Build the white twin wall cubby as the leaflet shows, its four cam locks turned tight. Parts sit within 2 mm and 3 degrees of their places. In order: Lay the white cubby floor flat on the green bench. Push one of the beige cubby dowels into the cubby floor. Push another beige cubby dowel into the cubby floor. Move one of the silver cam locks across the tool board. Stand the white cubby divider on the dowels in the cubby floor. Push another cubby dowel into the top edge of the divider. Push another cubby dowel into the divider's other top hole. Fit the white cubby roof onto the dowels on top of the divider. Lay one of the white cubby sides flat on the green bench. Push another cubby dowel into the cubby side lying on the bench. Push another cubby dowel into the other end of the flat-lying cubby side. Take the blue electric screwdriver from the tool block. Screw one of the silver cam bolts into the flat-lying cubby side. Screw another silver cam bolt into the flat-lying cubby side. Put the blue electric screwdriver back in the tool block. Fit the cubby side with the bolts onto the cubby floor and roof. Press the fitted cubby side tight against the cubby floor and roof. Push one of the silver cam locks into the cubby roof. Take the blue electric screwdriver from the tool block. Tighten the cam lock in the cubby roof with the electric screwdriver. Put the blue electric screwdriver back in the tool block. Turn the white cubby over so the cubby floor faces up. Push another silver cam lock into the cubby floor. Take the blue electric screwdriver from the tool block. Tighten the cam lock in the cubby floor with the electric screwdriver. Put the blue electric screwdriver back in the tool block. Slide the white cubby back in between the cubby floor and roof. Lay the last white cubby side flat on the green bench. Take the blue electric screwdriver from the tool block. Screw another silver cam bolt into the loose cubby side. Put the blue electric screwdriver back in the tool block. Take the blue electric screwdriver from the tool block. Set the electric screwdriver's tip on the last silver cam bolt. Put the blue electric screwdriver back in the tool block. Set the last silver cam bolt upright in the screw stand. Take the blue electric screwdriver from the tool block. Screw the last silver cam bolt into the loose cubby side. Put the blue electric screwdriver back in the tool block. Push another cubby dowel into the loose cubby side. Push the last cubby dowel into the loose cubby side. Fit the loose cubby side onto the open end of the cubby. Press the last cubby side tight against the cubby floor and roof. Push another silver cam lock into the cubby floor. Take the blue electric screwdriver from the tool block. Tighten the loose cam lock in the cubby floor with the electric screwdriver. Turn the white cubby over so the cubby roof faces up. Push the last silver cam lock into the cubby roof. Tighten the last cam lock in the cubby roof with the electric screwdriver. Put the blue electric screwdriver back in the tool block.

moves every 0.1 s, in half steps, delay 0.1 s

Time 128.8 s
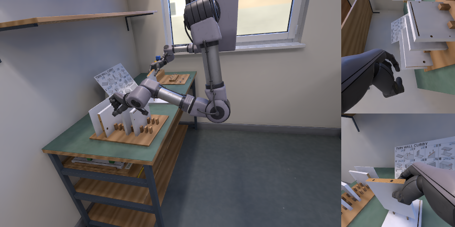C528 R453601610481564426402490517010t515534624i522559625m505557625r488556622l471552609e558557609 L417597453418557499516521404006t516469608i522438610m505457574r489460566l473462559e536587416

R507522514
R506528511
R502526505
R499520502
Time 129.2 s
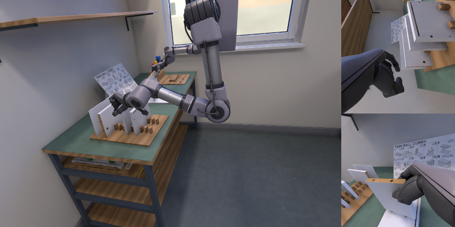C528 R454606612481564426402490517010t515534624i522559625m505557625r488556622l471552609e557559607 L417597453418557499516521404006t516469608i522438610m505457574r489460566l473462559e536587417

R500510500
R500504500
hold
hold
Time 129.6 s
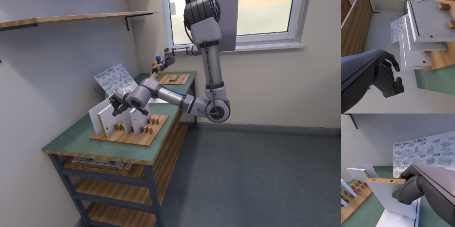C528 R454608612481564426402490517010t515534624i522559625m505557625r488556622l471552609e556560606 L417597453418557499516521404006t516469608i522438610m505457574r489460566l473462559e536587417

hold
hold
R499508502492500503500
R497514501486500507500
R497512501487500505500
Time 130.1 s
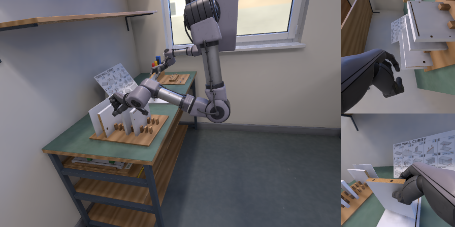C528 R454609612479560423402489518010t515534624i522559625m505557625r488556622l471552609e554561605 L417597453418557499516521404006t516469608i522438610m505457574r489460566l473462559e536587417

R497506501492500503500
hold
R500500500
hold
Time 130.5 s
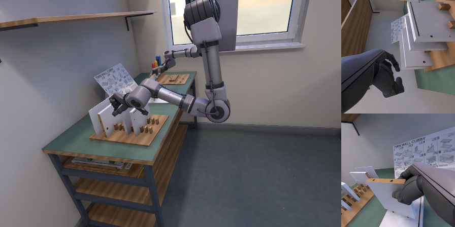C528 R454610612478557421402488518010t515534624i522559625m505557625r488556622l471552609e552562605 L417597453418557499516521404006t516469608i522438610m505457574r489460566l473462559e536587417

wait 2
R502502501
R502504501500498500500
R500506500
R497508501500500500500
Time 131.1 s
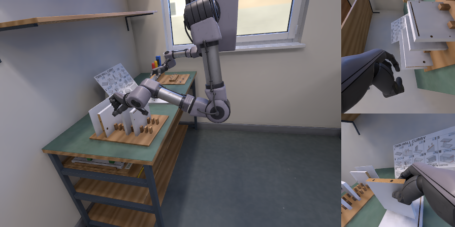C528 R454611612479557421402488517010t515533624i522559625m505557625r488556622l471552609e552562604 L417597453418557499516521404006t516469608i522438610m505457574r489460566l473462559e536587416

R499510502
R500510500
R500508500t504535483i498478490r500496498l499498499
hold
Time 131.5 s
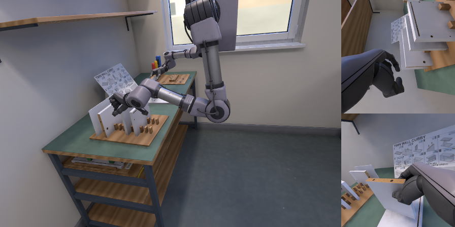C528 R454612612479557421402488517010t516533624i522559625m505557625r488555621l471552608e551563604 L416597454418557499516521404006t516469608i522438610m505457574r489460566l473462559e536587416

Rl499499500
Rr500497499l499500500
Rt503535483l499499500
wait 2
R503510499
R503516499
R501518498
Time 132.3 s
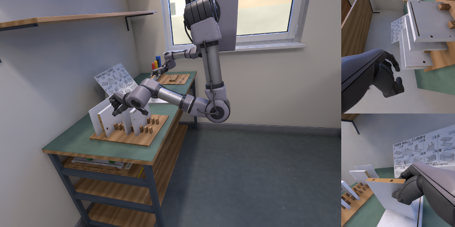C528 R454613612479557421402488517010t516533624i521559625m505557625r488555621l471552608e550563604 L416597454418557499516521404006t516469608i522438610m505457574r489460566l473462559e536587416

R503520499
R503524499
R503526499
R503528499t503537481i498479491m500489495r500496498l499501500
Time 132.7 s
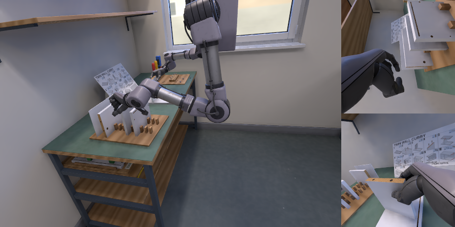C528 R454615612479557420402487517009t517533624i521559625m505557625r489555621l471552608e548564603 L416597454418557499516521404006t516469608i522438610m505457574r489460566l473462559e536587416

R503530497
R503532497
R503532497
hold
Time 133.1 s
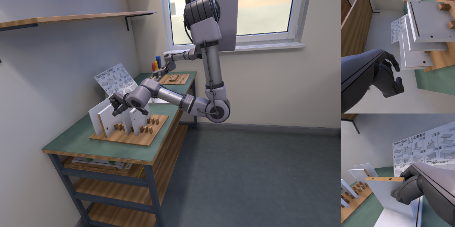C528 R454617612479556420402487517009t521534623i522559625m505557625r489555621l471553608e547564602 L416597454418557499516521404006t516469608i522438610m505457574r489460566l473462559e536587417

R502526494
hold
R502524494
R502522494
R502512496
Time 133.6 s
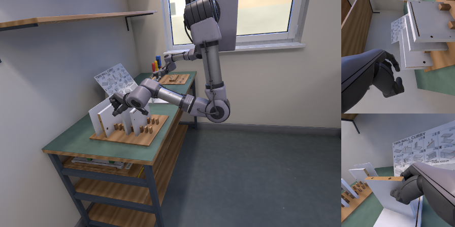C528 R454618612479556420402487517009t522535623i522559625m505557625r489555621l471553608e546565602 L416597454418557499516521404006t516469608i522438610m505457574r489460566l473462559e536587416

R500504500
R500502500
hold
hold
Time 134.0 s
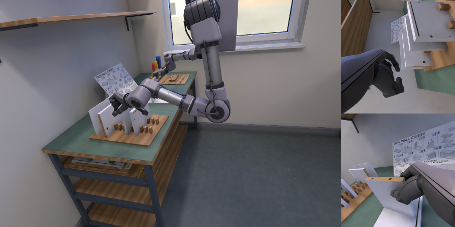C528 R454617612479557421402488517009t520535623i522559626m505558626r488556621l471553608e547564602 L417597453418557499516521404006t516469608i522438610m505457574r489460566l473462559e536588416

hold
Rt500519493i499489496m500494497r500498499
Rt501500500i500499500m500499500r500499500
Rt500499500i500501500m500501500r500501500l500501500
hold
R501504498t499500500i500501500m500501500r500502500l500502500
